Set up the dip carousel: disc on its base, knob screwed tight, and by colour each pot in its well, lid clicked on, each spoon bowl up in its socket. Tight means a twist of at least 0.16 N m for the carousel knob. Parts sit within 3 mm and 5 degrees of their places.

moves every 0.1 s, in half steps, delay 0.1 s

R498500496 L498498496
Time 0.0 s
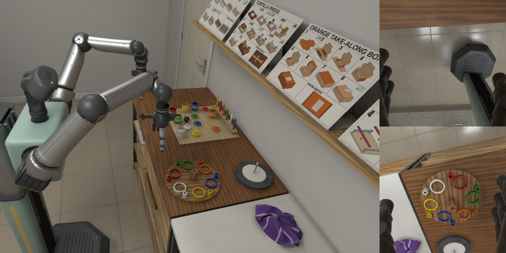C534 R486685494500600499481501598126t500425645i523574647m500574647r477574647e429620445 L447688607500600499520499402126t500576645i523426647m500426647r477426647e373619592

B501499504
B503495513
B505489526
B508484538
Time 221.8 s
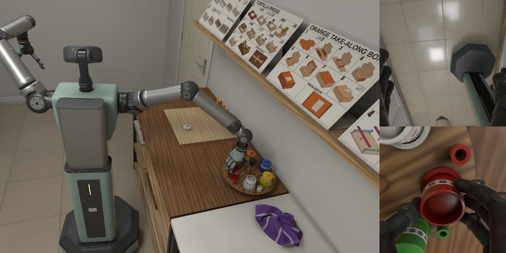C534 R590747519499600500411499453047t500466645i523522647m500532647r477521646e515646545 L266687648500600500599499516126t500576645i523426647m500426647r477426647e277619574

R496500524504460500500
R498500524504460500500
R500500522502460498500
R500500522502460498500i500486496m500487497r500489497
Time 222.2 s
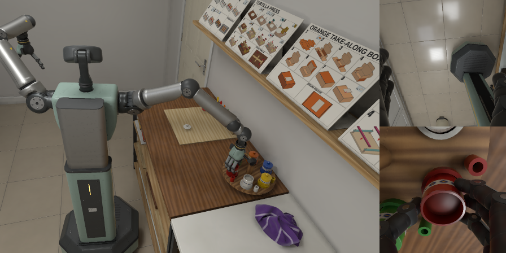C534 R589747522498600500429499430047t500467645i523523647m500532647r477522646e516645548 L266687648500600500599499516126t500576645i523426647m500426647r477426647e277619574

R500500522504460500500
R500498520504460500500
R502498520502460498500
R502500522502460498500
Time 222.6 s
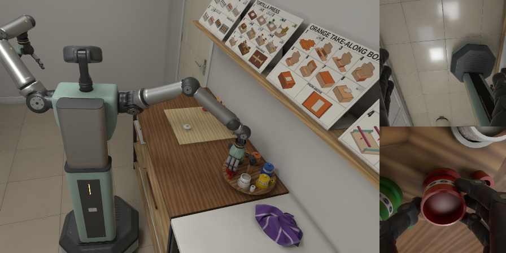C534 R589747526498600500452499413047t500467645i523523647m500532647r477522646e516644551 L266688648500600500599499516126t500576645i523426647m500426647r477426647e277619574

R502498522504460498500
R504498522504460498500
R504498520502460498500
R504498520502460500500
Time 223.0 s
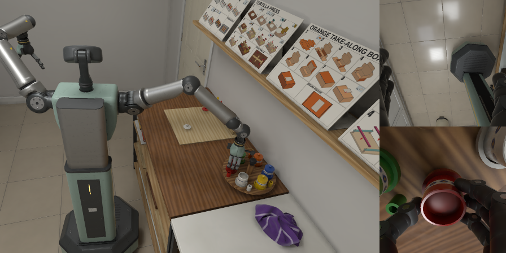C534 R589747529499600500479500402047t500467645i523523647m500533647r477522646e517644555 L266688648500600500599499516126t500576645i523426647m500426647r477426647e277619574

R504498520504460500500
R506500520504460498500
R506498520502460498500
R506498520502460498500
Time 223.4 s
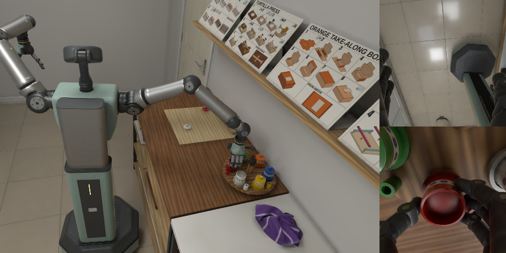C534 R590747533499600500508500400047t500467645i523523647m500532647r477522646e518645558 L266687648500600500599499516126t500576645i523426647m500426647r477426647e277619574

R508500519504460500500
R508500519504460500500
R508500519502460498500
R508500519502460498500
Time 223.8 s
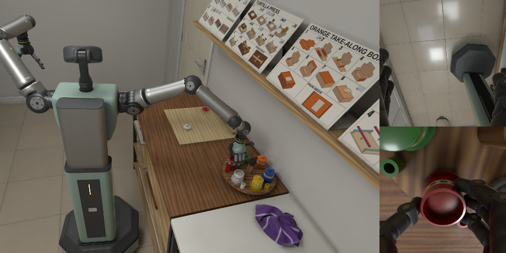C534 R591747536498600500536500407047t500467645i523523647m500532647r477522646e519646561 L266688648501600500599499516126t500576645i523426647m500426647r477426647e277619574

R510500519502460498500
R510500519504460500500
R510500519504460500500
R510500517502460498500
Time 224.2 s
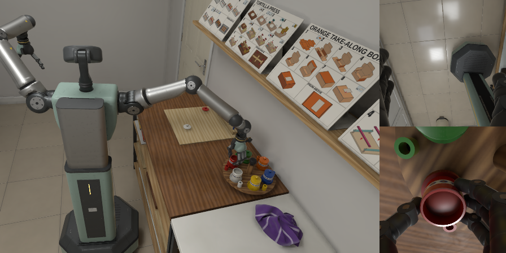C534 R593747539499600500562500421047t500467645i523523647m500532647r477522646e521648564 L266688648501600500599499516126t500576645i523426647m500426647r477426647e277619574

R510500517502460498500
R512500517502460500500
R514500517502460500500
R511500515502462498500
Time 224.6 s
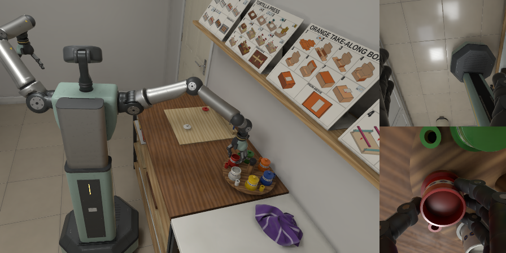C534 R595747542499600499582500443047t500467645i523523647m500532647r477522646e522651566 L266688648501600500599499516126t500576645i523426647m500426647r477426647e277619574

R511500515504464498500
R509500511504476498500
hold
hold
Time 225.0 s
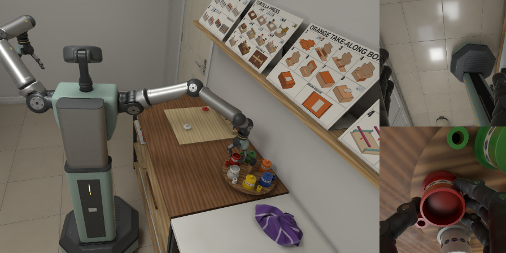C534 R597747544500600500593500464047t500467645i523522647m500532647r477522646e523653566 L266688648501600500599499516126t500576645i523426647m500426647r477426647e277619574

hold
R505500506500484500500
R511500511500466500500
R513500513502460498500
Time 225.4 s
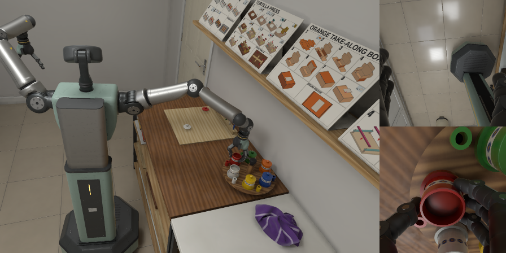C534 R597747544500600500595500468047t500467645i523522647m500532647r477521646e523654566 L266688648501600500599499516126t500576645i523426647m500426647r477426647e277619574

R515500513502462498500
R515500513502462498500
R515500513502460498500
R517500512502460498500
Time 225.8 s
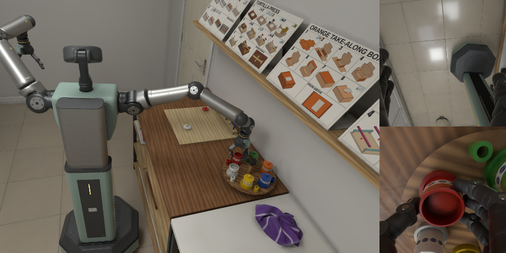C534 R600747546500600500600500497047t500466645i523521647m500531647r477521646e525657566 L266688648501600500599499516126t500576645i523426647m500426647r477426647e277619574

R517500512502460498500
R517500510502460498500i500489496m500489498r500492498
R515500509502460498500
R517500508500462498500
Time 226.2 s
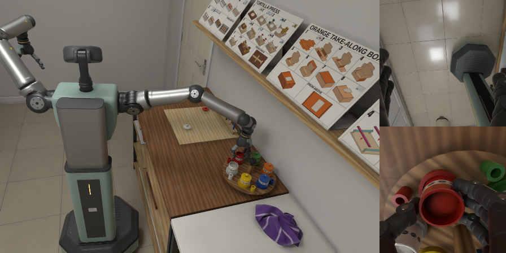C534 R603747548500600500597500526047t500466645i523521647m500531647r477521646e526661564 L266688648501600500599499516126t500576645i523426647m500426647r477426647e277619574

R515498509500466498500
R509498507502478498500
R504500502
R500498500
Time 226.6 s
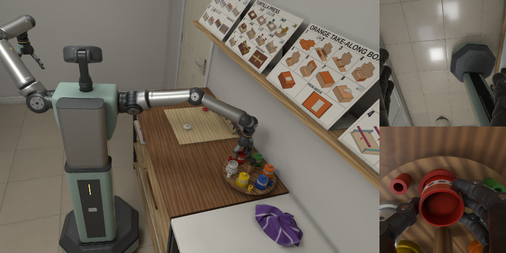C534 R605747550500600500588500547047t500465645i523521647m500531647r477520646e526664562 L266688648501600500599499516126t500576645i523426647m500426647r477426647e277619574

hold
hold
Rt500518496i500492497m500492498r500494498
Rt500506499i500497499m500497499r500498499
Rt500499500i500501500m500501500r500501500
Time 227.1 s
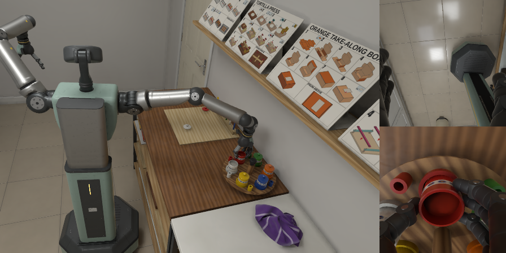C534 R605747550500600500588500548048t500465645i523521647m500531647r477521646e526663562 L266688648500600500599500516126t500576645i523426647m500426647r477426647e277619574

R502496500
R500492500i500501500m500501500r500501500
R500484498t500501500i500501500m500502500r500501500
R500462498t500498500i500503500m500503500r500503500
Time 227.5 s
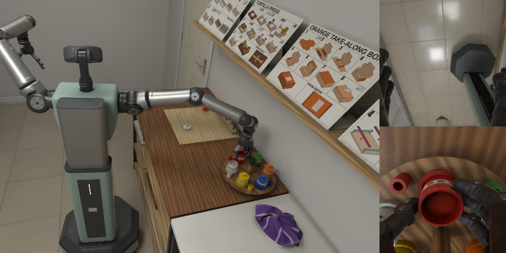C534 R605746550501600500588499548052t500463645i523523647m500532647r477522646e526663562 L266688648500600500599500516126t500576645i523426647m500426647r477426647e277619574

R498444496t500494500i500509500m500506500r500510500
R498446496t500489500i500515500m500509500r500516500
R498460498t500492500i500515500m500507500r500515500
R498458498t500497500m500503500
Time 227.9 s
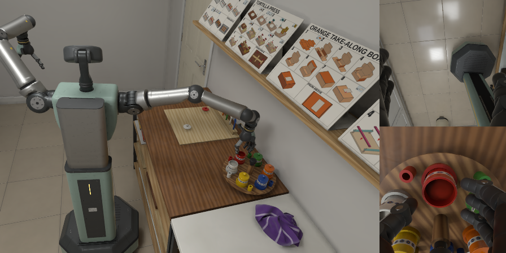C534 R605736550501600500588499548065t500456645i523533647m500539647r477534647e525659561 L266688648501600500599499516126t500576645i523426647m500426647r477426647e277619574

R498448498t500501500
R498444498t500502500
R496452496t500503500
R498470496t500503500
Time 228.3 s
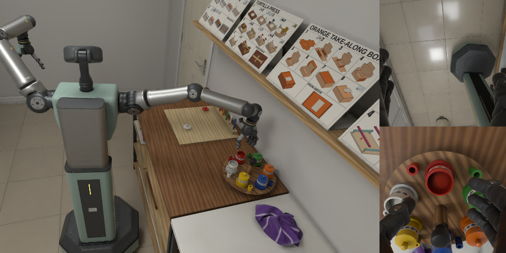C534 R605726550501600500588499548068t500455645i523540647m500541647r477540646e523656558 L266688648500600500599500516126t500576645i523426647m500426647r477426647e277619574

hold
hold
hold
R498484498
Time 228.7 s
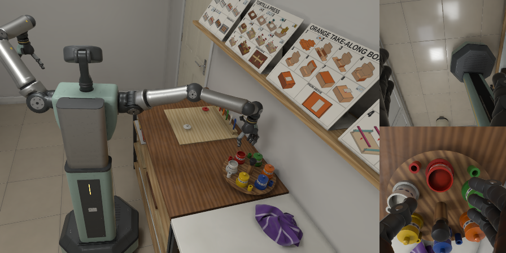C534 R605724550501600500588499548066t500457645i523540647m500541647r477540646e523655557 L266688648500600500599500516126t500576645i523426647m500426647r477426647e277619574

R498468496
R498450496
R496444498
R498450498
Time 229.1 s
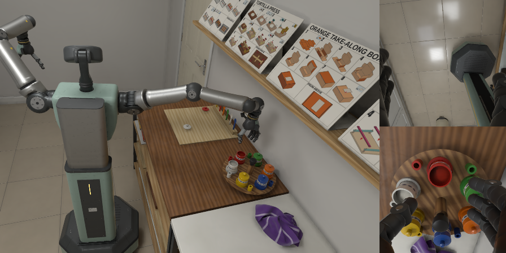C534 R605716550501600500588499548065t500458645i523541647m500541647r477540646e522653555 L266688648500600500599499516126t500576645i523426647m500426647r477426647e277619574

R498464496e499502490
R498482496e501506494
Re502506498
hold
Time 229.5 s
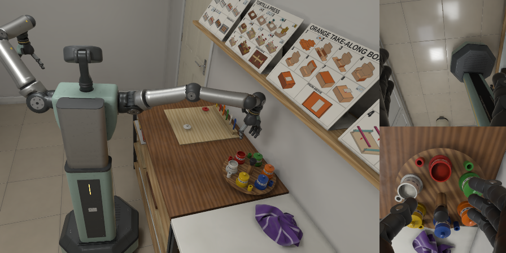C534 R605710550501600500588499548065t500458645i523541647m500541647r477540646e521653553 L266688648500600500599500516126t500576645i523426647m500426647r477426647e277619574

hold
R498496498
R498498500
R501502508504504500500
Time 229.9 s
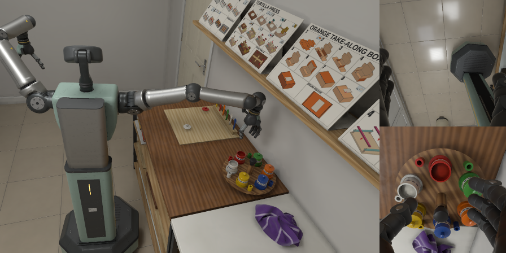C534 R605710550501600500588499548065t500458645i523541647m500541647r477540646e521653553 L266688648500600500599499516126t500576645i523426647m500426647r477426647e277619574

R502508520510512501500
R503510532514518501500e498494502
R504514542518522502500e496488504
R505516554522526504500e496488504
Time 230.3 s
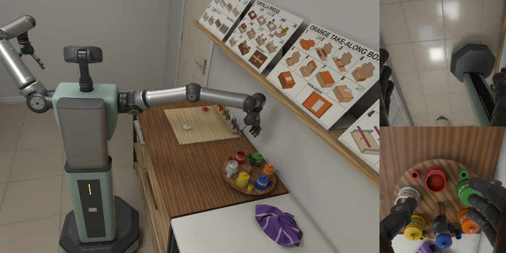C534 R606712556500600508592496539065t500458645i523541647m500541647r477540646e521653553 L266687648500600500599500516126t500576645i523426647m500426647r477426647e277619574

R504518566525532506500e496490502
R501518576527536508500e496490504
R498518587527538510500e494488505
R493518595525540514500e492484505
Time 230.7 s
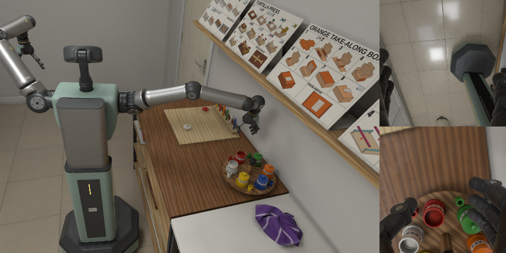C534 R607717572499596527599497514065t500458645i523541647m500541647r477540646e521651554 L266688648500600500599500516126t500576645i523426647m500426647r477426647e277619574

R484518604526542518500e492484505
R472516611522542522500e492482505
R461512616518540524500e490480505
R447510619513538527500e490480505
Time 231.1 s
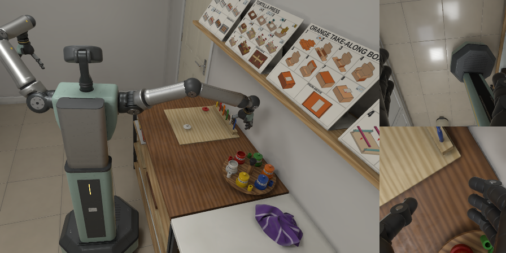C534 R603721596497590543598512483065t500458645i523541647m500541647r477540646e519648556 L266688648500600500599500516126t500576645i523426647m500426647r477426647e277619574

R430506617507536530500e490480505
R416502612501532528500e489478507
R403500601494528527500e487478507
R392494590488524525500e487478507
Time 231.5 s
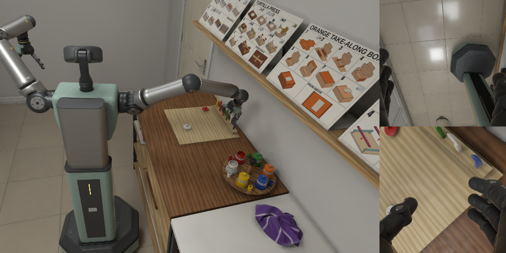C534 R587723623490587548585532459065t500458645i523541647m500541647r477540646e517643557 L266688648500600500599500516126t500576645i523426647m500426647r477426647e277619574

R384490575484520522500e487478507
R381486557479516516500e486478505
R379482539475514510500e486478505
R385480521474510506500e487480507
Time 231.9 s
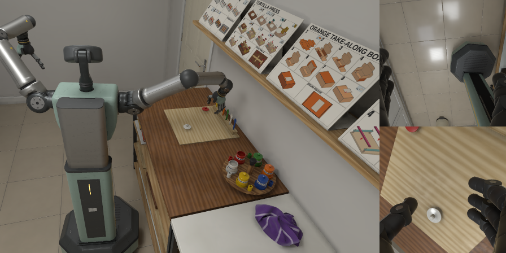C534 R562721638484591537573537442065t500458645i523541647m500541647r477540646e513638558 L266688648500600500599500516126t500576645i523426647m500426647r477426647e277619574

R394480506472508501500e487482507
R405478493472506497500e487482509
R416476484473504492500e487482509
R430476478477502490500e489484507
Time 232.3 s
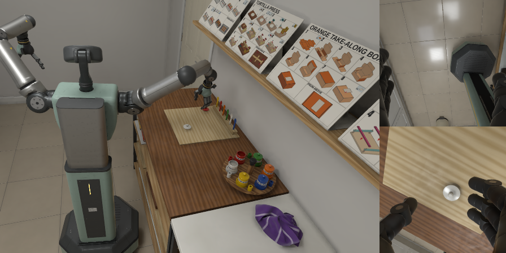C534 R540716639487597519570522432065t500458645i523541647m500541647r477540646e510634558 L266688648500600500599500516126t500576645i523426647m500426647r477426647e277619574

R443478475479502490500e489486507
R455480472481502488500e491488507
R466482475485502489500e493490507
R476484478489500491500e494492505
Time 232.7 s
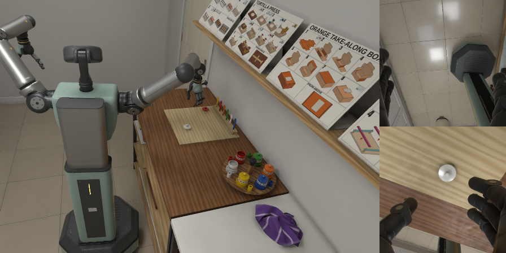C534 R528712633497600504570505428065t500458645i523541647m500541647r477540646e508630559 L266688648501600500599499516126t500576645i523426647m500426647r477426647e277619574

R484490483491500493500e497494506
R491494489e499496506
R495496494498500498500e498498504
hold
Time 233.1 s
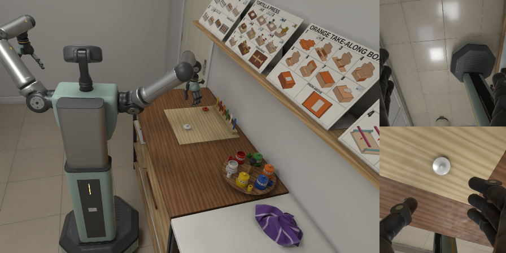C534 R525710631501600499570499428065t500458645i523541647m500541647r477540646e507629559 L266688648501600500599499516126t500576645i523426647m500426647r477426647e277619574

hold
hold
R500514498t500503500i500497500m500497500r500497500e497496506
R500534498t500506500i500493500m500493500r500493500e497494508
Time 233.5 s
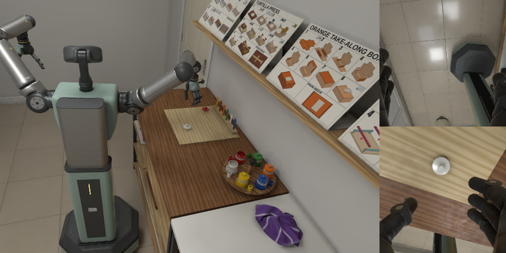C534 R525710631502600499570498428065t500458645i523541647m500541647r477540646e507629559 L266688648501600500599499516126t500576645i523426647m500426647r477426647e277619574

R498556498498500500500t500510500i500490500m500490500r500490500e509508511
R498574498498500498500t500511500i500489500m500489500r500489500
R500586498498500498500t500512500i500489500m500489500r500489500
R502590500498500498500t500506500i500499500m500497500r500497500
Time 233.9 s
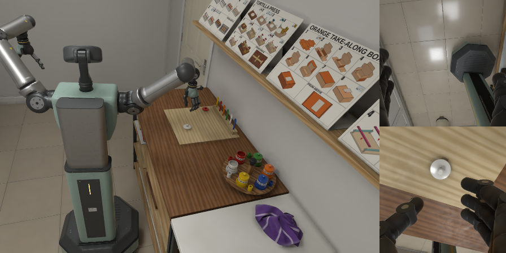C534 R525724631502600497570496428045t500467645i523530647m500530647r477530647e509631561 L266688648501600500599499516126t500576645i523426647m500426647r477426647e277619574

R500588498498500498500t500507498i500496499m500496499r500497499
R498578498498500498500t500502500m500498500r500499500
R498560498t500504500i500494500m500495500r500496500
R498542496500500498500t500503500
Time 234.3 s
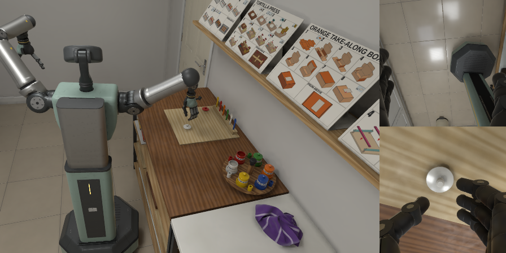C534 R525743631503600495570494428034t500473645i523525646m500525646r477525646e515639566 L266688648501600500599499516126t500576645i523426647m500426647r477426647e277619574

R498520498t500506499i500498500
Rt500514496i500494498m500493498r500494499
R500496498t500500501i500499500m500499500r500501500
Rt500497501m500501500r500500501
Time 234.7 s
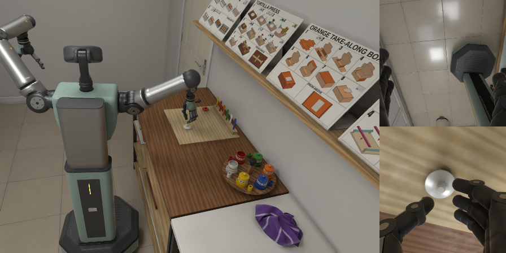C534 R525747631503600495570494428019t500482643i523520646m500519646r477521646e517642568 L266688648501600500599499516126t500576645i523426647m500426647r477426647e277619574

Ri500502501r500501501
hold
R498506498
R496518498
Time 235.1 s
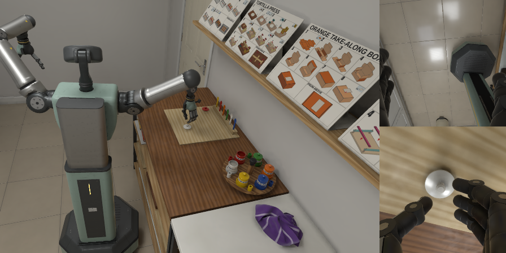C534 R525747631504600495570494428026t500477645i523521647m500521646r477522647e517642568 L266688648501600500599499516126t500576645i523426647m500426647r477426647e277619574

R496532496t500503500i500496500m500497500r500496500
R496544498t500504500i500495500m500496500r500494500
R498542498500500498500t500505500i500495500
R500530498t500504500i500495500m500496500r500494500
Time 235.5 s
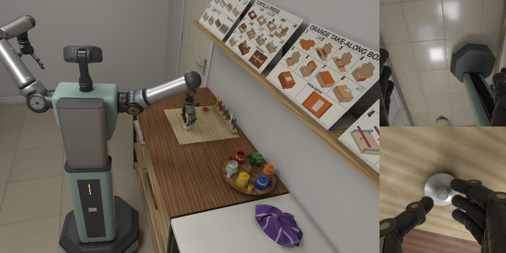C534 R525755631504600494570493428021t500480645i523518647m500519646r477518647e519645570 L266688648501600500599499516126t500576645i523426647m500426647r477426647e277619574

R500516498t500504500i500495500m500496500r500494500
Rt500504500i500495500m500496500r500494500
R498500496t500504501i500495500m500500501r500494500
Rt500505500i500495500m500501500r500494500
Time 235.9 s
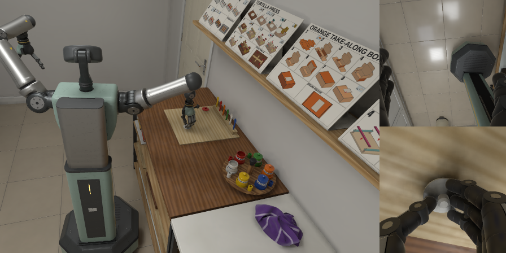C534 R525758631504600494569493428015t500483645i523512647m500516647r477511647e520647571 L266688648501600500599499516126t500576645i523426647m500426647r477426647e277619574

Rt500505500i500494500r500494500
Rt500506500i500494500
Rt500506500
Rt500507499
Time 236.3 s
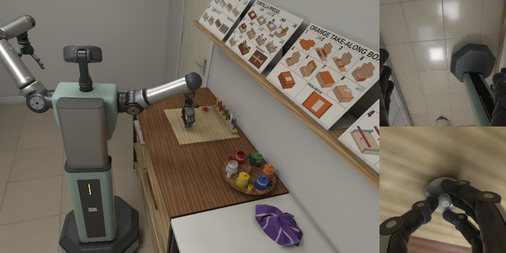C534 R524758631504600495570493428015t500486646i523506647m500519647r477505647e520647571 L266688648501600500599499516126t500576645i523426647m500426647r477426647e277619574

Rt500508499
Rt500505498i500498499m500496499r500497499
Rt500507496i500496498m500493498r500496498
Rt500510495i500495498m500491498r500495498
Rm500491497r500496498
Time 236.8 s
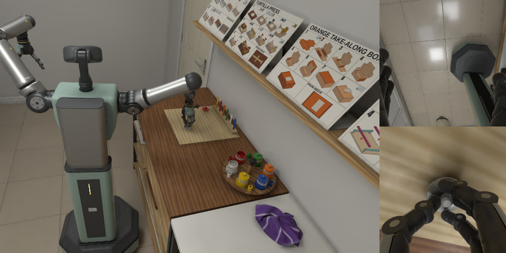C534 R524758631504600495570493428013t500489646i523503646m500520647r477502646e520647571 L266688648501600500599499516126t500576645i523426647m500426647r477426647e277619574

R502490496
R501470494m500490497
R513446485500504500500
R529428465500510500500t500508497
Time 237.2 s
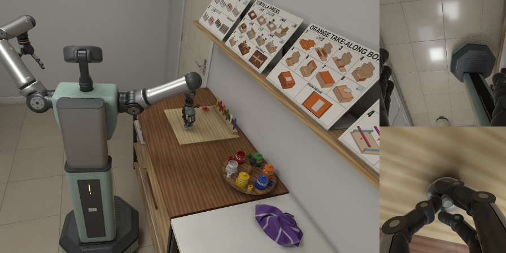C534 R525756631504600494569493428012t500491645i523499645m500520647r477499644e519645570 L266688648500600500599500516126t500576645i523426647m500426647r477426647e277619574

R545430446500516500500
R562446430500518500500
R569464421500518500500
R573478417498518500500
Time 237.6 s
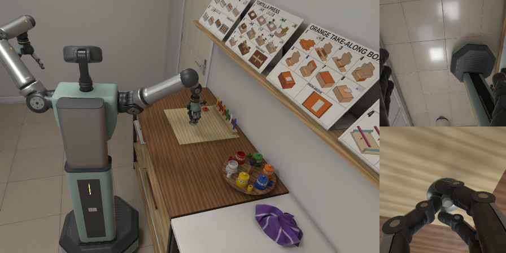C534 R534742620504600494562493422012t500491645i523499645m500520647r477499644e513637559 L266688648501600500599499516126t500576645i523426647m500426647r477426647e277619574

R570486413498518500500
R570490411500518498500
R566492410500518498500e491500465
R564490408500516498500e493502470
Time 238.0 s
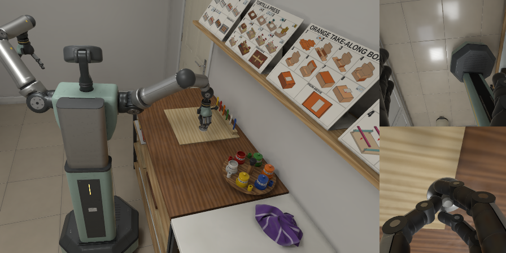C534 R550739602503600493550493414012t500491645i523499645m500520647r477499644e509634550 L266688648501600500599499516126t500576645i523426647m500426647r477426647e277619574

R564490406498518498500e492500475
R558490406498518500500
R557490402500518498500
R553490403500518498500
